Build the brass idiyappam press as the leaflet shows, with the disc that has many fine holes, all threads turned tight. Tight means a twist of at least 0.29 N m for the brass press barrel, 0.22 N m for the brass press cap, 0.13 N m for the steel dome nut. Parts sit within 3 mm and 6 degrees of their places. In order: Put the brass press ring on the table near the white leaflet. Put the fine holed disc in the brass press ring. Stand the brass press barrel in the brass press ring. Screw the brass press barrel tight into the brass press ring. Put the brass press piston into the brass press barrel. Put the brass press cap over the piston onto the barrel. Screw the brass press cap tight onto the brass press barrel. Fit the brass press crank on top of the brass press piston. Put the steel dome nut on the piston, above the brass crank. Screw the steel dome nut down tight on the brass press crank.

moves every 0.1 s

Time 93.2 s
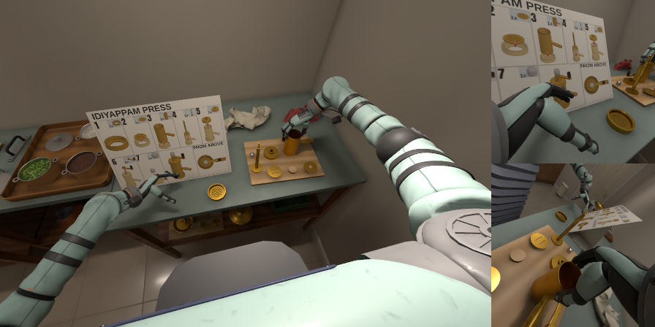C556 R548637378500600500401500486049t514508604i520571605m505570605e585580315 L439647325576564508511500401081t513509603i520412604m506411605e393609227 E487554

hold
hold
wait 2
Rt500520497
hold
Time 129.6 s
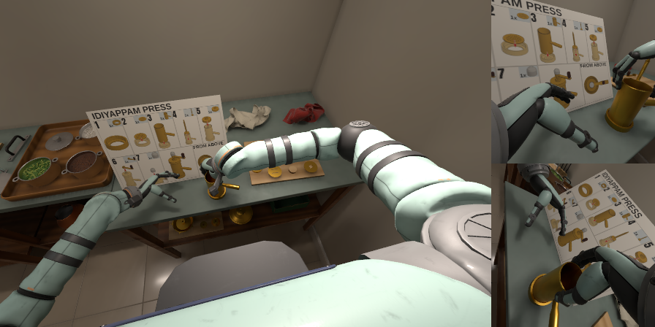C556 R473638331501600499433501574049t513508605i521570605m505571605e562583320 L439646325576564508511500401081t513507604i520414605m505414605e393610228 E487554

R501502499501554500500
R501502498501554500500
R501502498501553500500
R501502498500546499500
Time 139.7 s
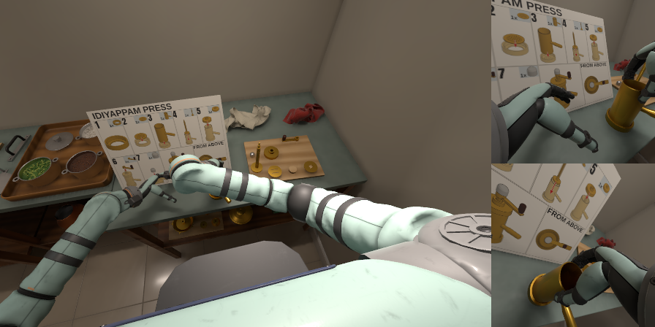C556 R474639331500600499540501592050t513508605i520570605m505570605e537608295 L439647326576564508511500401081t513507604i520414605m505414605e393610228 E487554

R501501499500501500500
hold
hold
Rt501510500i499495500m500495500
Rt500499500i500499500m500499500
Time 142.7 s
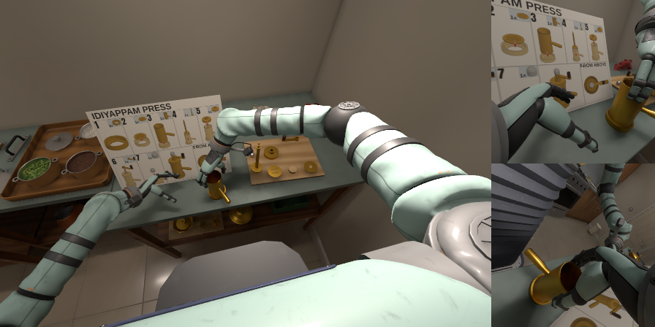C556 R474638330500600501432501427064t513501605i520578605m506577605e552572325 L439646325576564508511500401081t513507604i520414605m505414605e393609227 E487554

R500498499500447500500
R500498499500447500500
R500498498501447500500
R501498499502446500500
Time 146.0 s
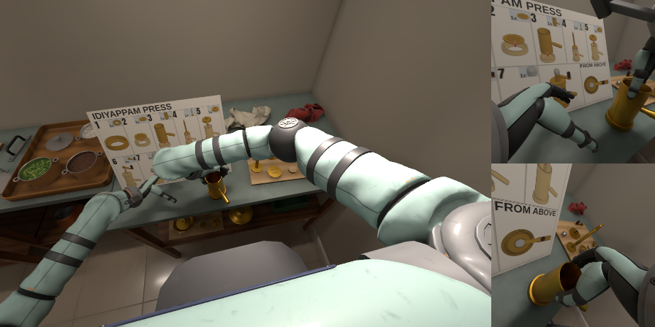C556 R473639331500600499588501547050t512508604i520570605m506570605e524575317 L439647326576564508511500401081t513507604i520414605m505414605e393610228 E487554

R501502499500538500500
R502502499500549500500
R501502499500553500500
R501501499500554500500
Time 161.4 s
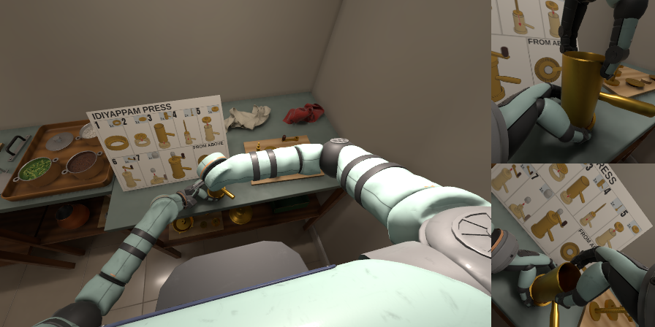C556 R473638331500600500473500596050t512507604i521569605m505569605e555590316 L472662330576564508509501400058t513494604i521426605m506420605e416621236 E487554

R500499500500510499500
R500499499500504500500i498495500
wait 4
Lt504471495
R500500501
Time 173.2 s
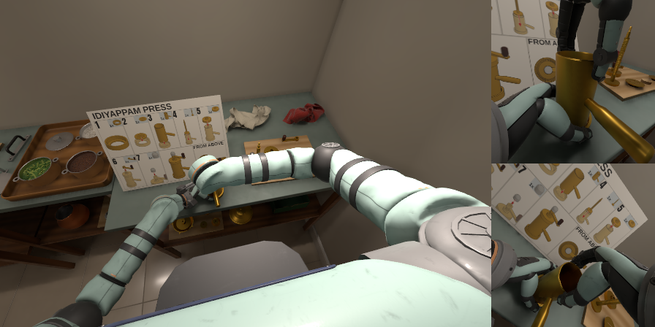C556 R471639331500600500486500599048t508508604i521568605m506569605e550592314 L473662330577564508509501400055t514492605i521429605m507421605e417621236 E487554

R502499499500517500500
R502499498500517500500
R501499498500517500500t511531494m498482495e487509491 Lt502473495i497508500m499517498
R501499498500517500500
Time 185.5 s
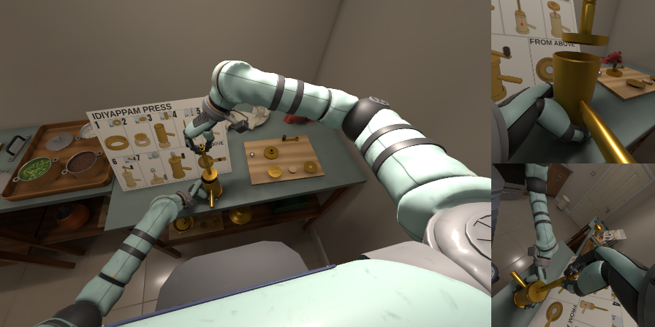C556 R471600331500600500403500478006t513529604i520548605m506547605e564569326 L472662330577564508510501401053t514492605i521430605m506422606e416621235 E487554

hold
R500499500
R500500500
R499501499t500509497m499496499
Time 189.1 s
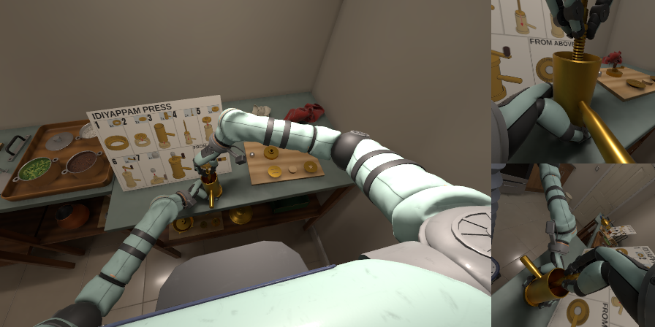C556 R470630331500600500403500478005t513530604i520548605m505547606e562586318 L472662330577563508510501401053t513492604i521430605m506422605e416621235 E487554

R501502499
hold
R501499500
hold
Rt499508498
Rt500506498i500496499
Rt500502500i500499500m500499500
Rt501500500i500501500m500501500
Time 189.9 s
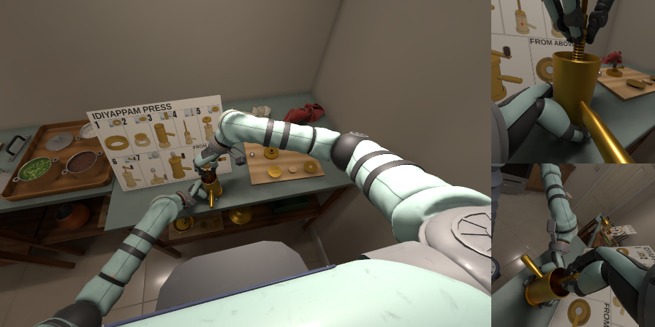C556 R470631331500600500403500478007t513528605i520548606m505548606e562587318 L472662330577563508510501401053t513492604i521430605m506422605e416621236 E487554

Rt500499500i499501500m500502500
Rt500498500i499502500m500502500
Rt500497500i500503500m500503500
Rt500494500i500507500m500507500
Rt500490500i500511500m500511500
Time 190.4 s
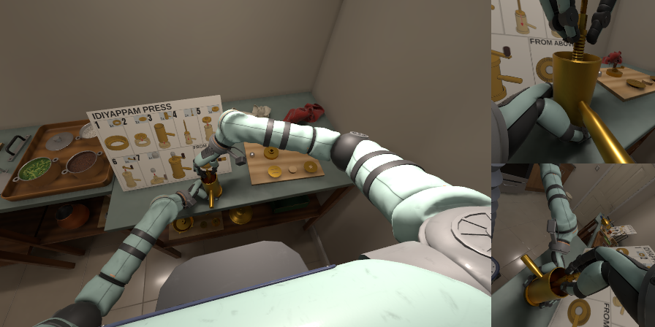C556 R470631331500600500403500478017t513524605i520554606m505553606e562587318 L472662330577563508510500401053t513492604i521430605m506422605e416621236 E487554

Rt500493500
hold
Ri500501500
Rm501500499
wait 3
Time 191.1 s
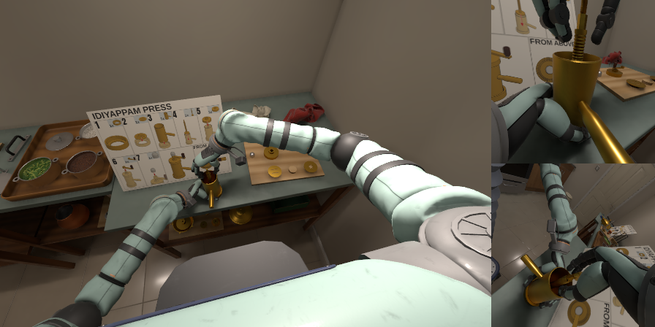C556 R470631331500600500403500478029t513518605i520560606m506560605e562587318 L472662330577563508510500401053t513492604i521430605m506422605e416621236 E487554

R501497499t500495500i500505499m500505500
R501493499t500489500i500510499m500511500
R501484500t500485500i500515500m500515500
R503475501500501500500t500482500i500517500m500517500
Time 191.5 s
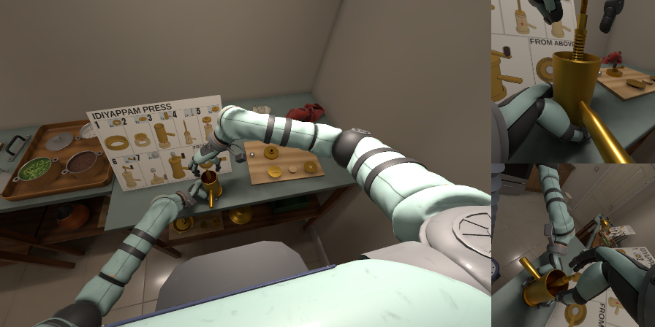C556 R470626331500600500402500478053t512507605i520573606m506573605e562585319 L472662330577563508510500401053t513492604i521430605m506422605e416621236 E487554

R512467508500504500500t500485500m500515500
R522466516500509500500i500509500
R533485523500518500500
R540507529500526500500e536504489
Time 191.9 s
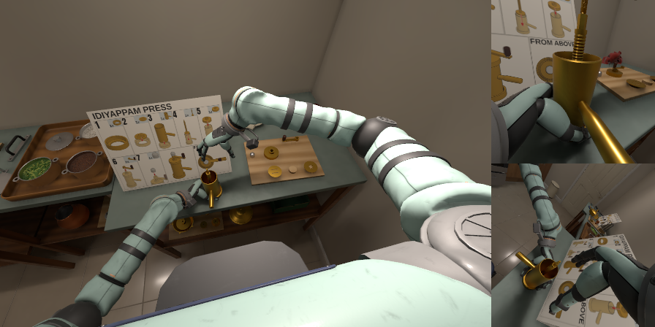C556 R481617339500600500400500499078t512494605i520585606m506585605e572578321 L472662330577563508510500401053t513492604i521430605m506422605e417621236 E487554

R543518531500531500500e535511484
R542521531500535500500
R541523530500537500500
R541523530500538499500
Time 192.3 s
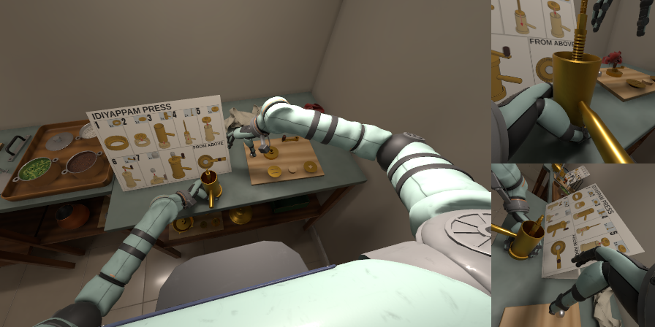C556 R499627353500600499414500551078t512494605i520585606m506585605e586583313 L472662330577563508510500401053t513492604i520430605m506422605e416621236 E487554

R541523531501539499500
R541523531501538499500
R541523530501536500500
R540524529501534500500
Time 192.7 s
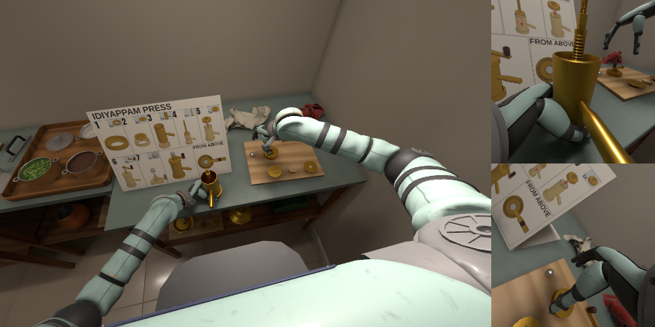C556 R518637367499600499454500589078t512494605i520585606m506585605e591588307 L472662330577563508510500401053t513492604i520430605m506422605e416621236 E487554

R536525526500528499500
R529525522500522499500
R518521514501514499500
R508515505501506499500
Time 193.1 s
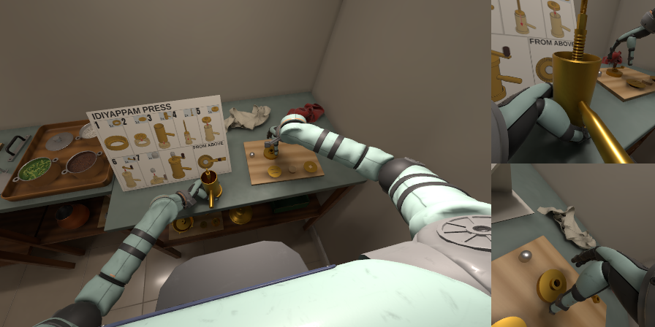C556 R528647375500600499481501598078t512494605i520585606m506585605e589593304 L472662330577563508510500401053t513492604i521430605m506422605e416621236 E487554

R503507501
R500501500
hold
hold
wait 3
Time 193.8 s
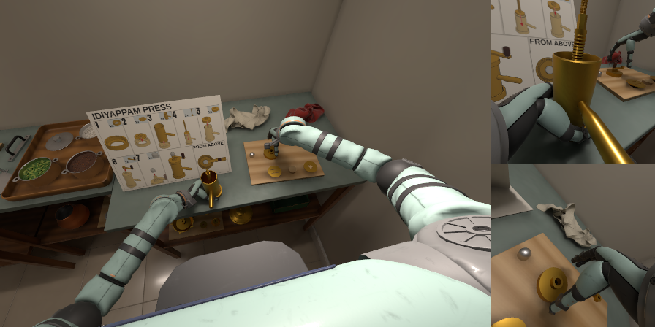C556 R529649375501600500482500598078t512494605i520585606m506585605e589594304 L472662330577563508510500401053t513492604i520430605m506422605e416621236 E487554

R499499499
hold
hold
hold
R500502500
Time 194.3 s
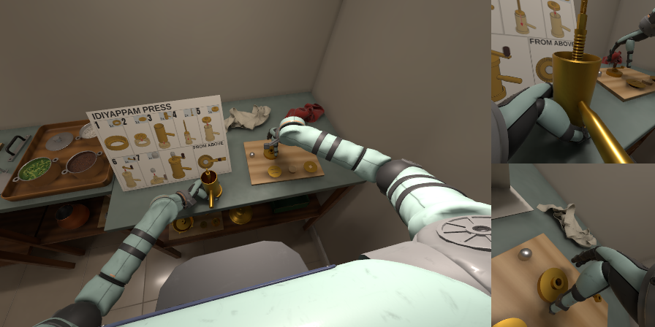C556 R528649375501600500482500598078t512494605i520585606m506585605e589594304 L472662330577563508510500401053t513492604i520430605m506422605e416621236 E487554

R500506499
R499511499500500501500
R498515499
R499516499
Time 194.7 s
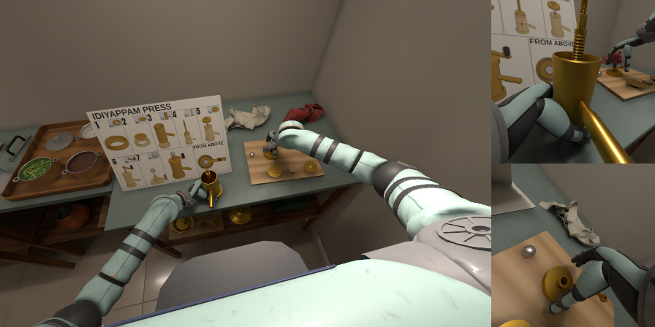C556 R528654375500600500482500598078t512494605i520585606m506585605e587596303 L472662330577563508510500401053t513492604i520430605m506422605e416621236 E487554

R500515499
R501511499
R501506499
hold
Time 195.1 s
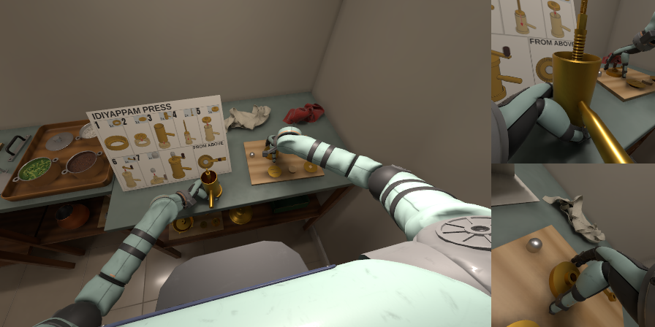C556 R528659375500600500482500598078t512494605i520585606m506585605e585598302 L472662330577563508510500401053t513492604i520430605m506422605e416621236 E487554

hold
hold
Rt500504500i500496500m500495500
hold
Rm500495500
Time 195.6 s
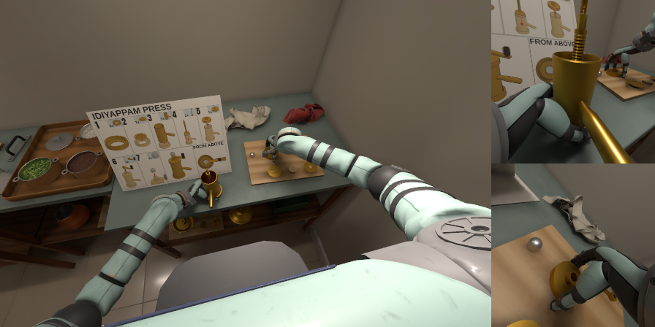C556 R528659375500600500482500598070t513498605i520581606m506581605e585598302 L472662330577563508510500401053t513492604i520430605m506422605e416621236 E487554

Rt500503499i500497499m500495500
Rt500503500i500497500m500495500 Lt501473495m500516498
Rt500504500i500496500m500495500
Rt500505500i500495500m500495500
Rm499500500
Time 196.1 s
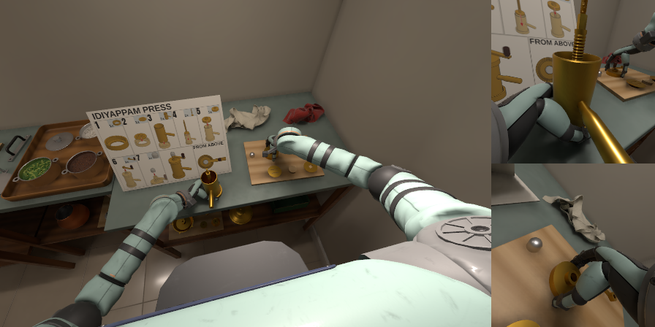C556 R528659375500600500482500598061t513502604i520575605m505575605e585598302 L472662330577563508510500401053t513492604i521430605m506422605e416621236 E487554

Rt500499500i500496500m500501500
Rt500503500i501500500m500498500
Rt500508500i500498500m500495499
Rt501513500i500496500m500493499
hold
Rt500513500i499494500m500493500
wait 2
R500496500
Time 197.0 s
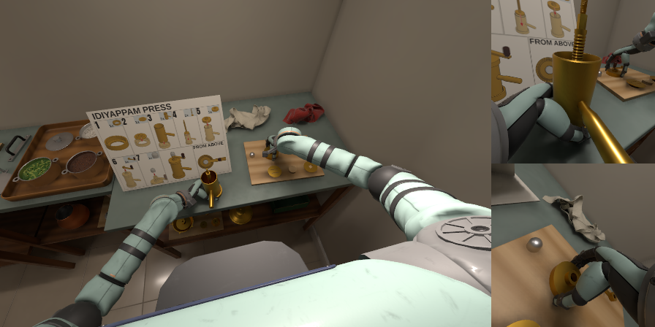C556 R528659375500600500482500598058t513503604i520574605m505575605e585598302 L472662330577564508510500401053t513492604i521430605m506422605e416621236 E487554

R499491499
R497480497500495500500
R492470493500487500500
R481466484500473500500
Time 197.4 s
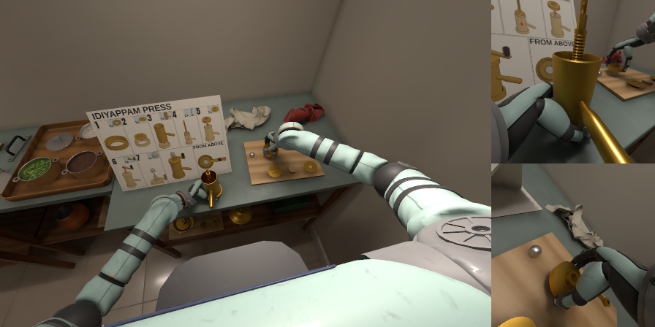C556 R526652373500600500473500596058t513503604i520574605m505575605e588595303 L472662330577563508510500401053t513492604i521430605m506422605e416621236 E487554

R469466476500461500500
R465469473500455500500
R465473473499452500500
R466476474499451501500
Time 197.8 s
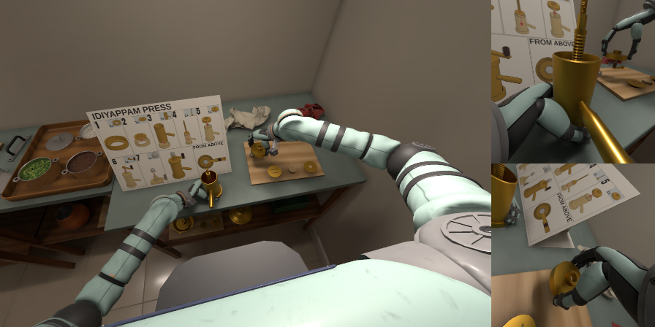C556 R511639362501600500420501559058t513503604i520574605m505575605e591584310 L472662330577564508510500401053t513492604i521430605m506422605e416621236 E487554

R467478475499451501500
R467478475499451501500
R467478475499451501500
R466478475499451500500
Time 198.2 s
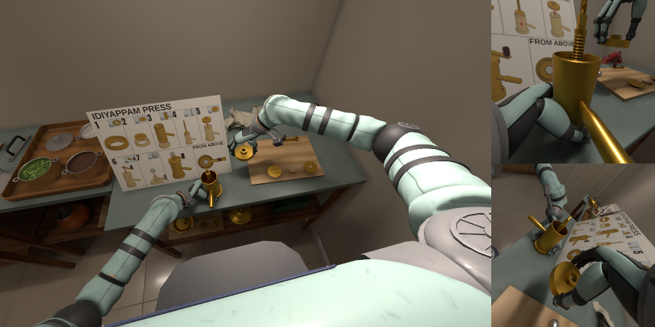C556 R497630351500600500401500489058t513503604i520574605m505575605e580578318 L472662330577564508510500401053t513492604i521430605m506422605e416621236 E487554

R465477474500451500500
R464476472500451501500
R463476471499452500500
R462479470499457500500
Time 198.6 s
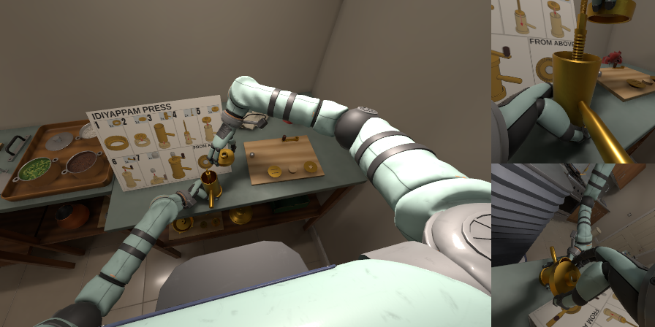C556 R481621339500600500434500425058t513503604i520574605m505575605e557573324 L472662330577564508510500401053t513492604i521430605m506422605e416621235 E487554

R464484472500465500500
R476495481500478500500
R489503490500490500500
R498504496500496500500
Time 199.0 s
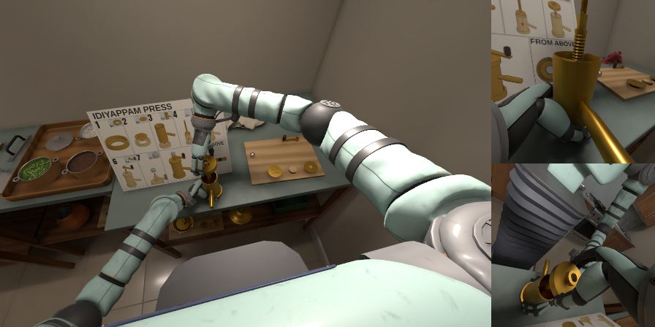C556 R470619331501600500465500406058t513503604i520574605m505575605e541570324 L473662330577563508510501401053t513492604i521430605m506422605e417621236 E487554

hold
hold
R501498500
hold
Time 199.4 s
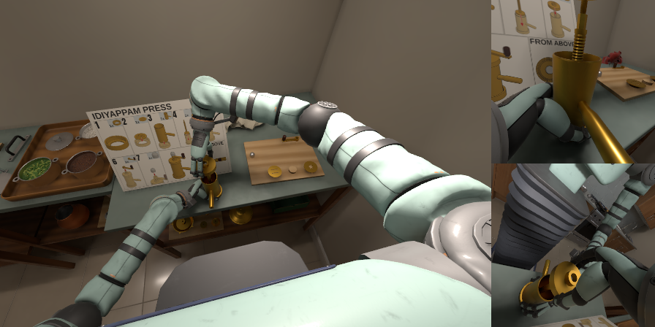C556 R470619331501600500467500406058t513503604i520574605m505575605e540571324 L472662330577563508510501401053t513492604i521430605m506422605e416621235 E487554

hold
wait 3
R502498500
R503498500
hold
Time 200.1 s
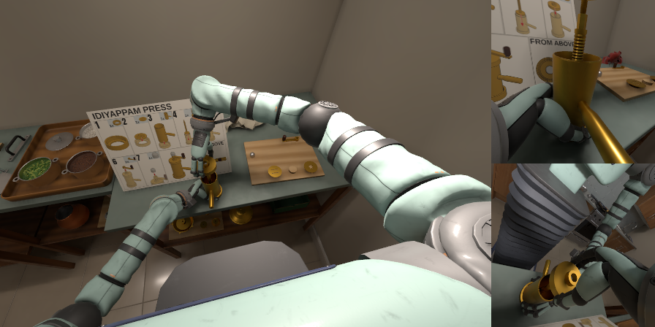C556 R470619331501600500466500406058t513503604i520574605m505575605e540571324 L472662330577563508510501401053t513492604i521430605m506422605e417621235 E487554

hold
hold
Lt502473495m499516498
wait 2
R501500498501500502500
R501501497502500504500
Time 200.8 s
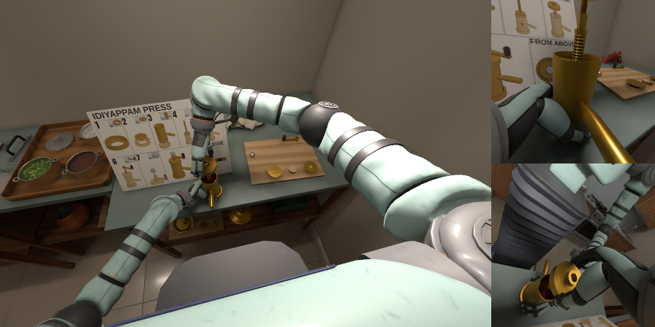C556 R470619331500600500466500406058t513503604i520574605m505575605e541571324 L472662330577563508510501401053t514492605i521430605m506422605e417621235 E487554

hold
R502500499500500501500
hold
R501498500
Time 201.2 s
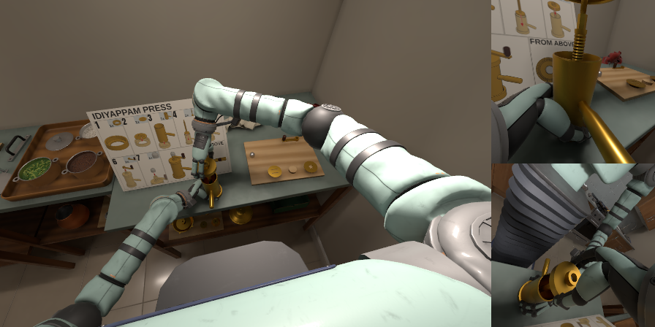C556 R470620330497600501466500406058t513503604i520574605m505575605e542572324 L472662330577563508510501401053t514492605i521430605m506422605e416621235 E487554

hold
hold
R501502499
R501507499
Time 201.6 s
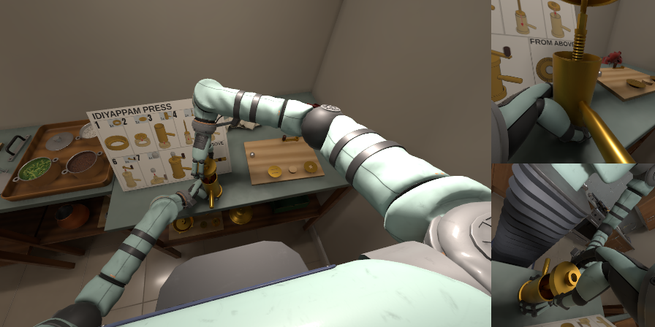C556 R470621330497600501466500406058t513503604i520574605m505575605e542573324 L472662330577563508510501401053t514492605i521430605m506422605e417621235 E487554

R501512499
R501516500
R502518500
R502518499
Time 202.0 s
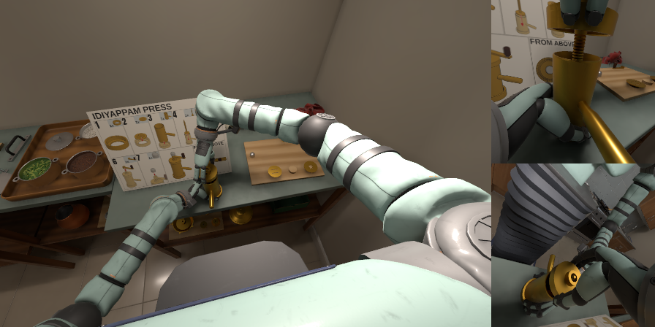C556 R470629330497600501466500406058t513503604i520574605m505575605e541577322 L472662330577563508510501401053t514492605i521430605m506422605e417621235 E487554

R501515499
R501512500
R501507500
R501503499
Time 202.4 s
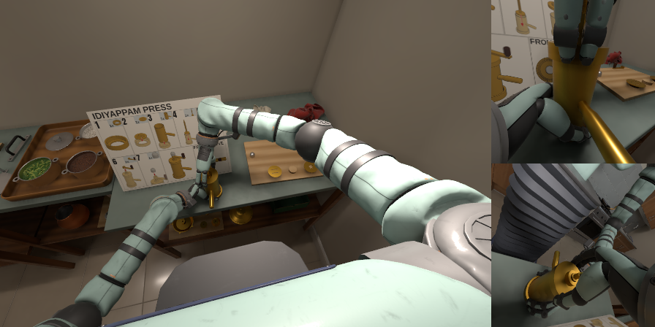C556 R470634330497600501466500406058t513503604i520574605m505575605e539580320 L472662330577563508510501401053t514492605i521430605m506422605e417621235 E487554

hold
hold
R501499500500512500500
R500499500500525500500 Lt500473495
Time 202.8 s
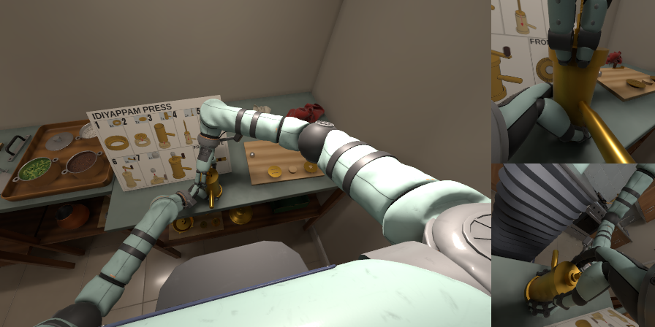C556 R470634330498600502454500411058t513503604i520574605m505574605e542581320 L472662330577563508510501401053t514492605i521430605m506422605e417621235 E487554

R500499499500536500500
R500499499500545500500
R500499500500549501500
R500500500500549501500
